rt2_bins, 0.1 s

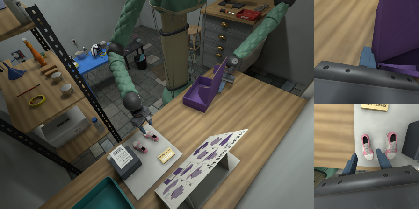R 739 -648 112, 18 12 -98, 55 -84 0, 52. L 658 -78 30, 39 -66 -64, -86 -51 0, 0. Base. Camera 1234 -705 860, -63 18 -76, 41 90 -13

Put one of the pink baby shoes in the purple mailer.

0 128 129 124 128 128 128 134 128 128 128 128 128 128 255 128 128 128
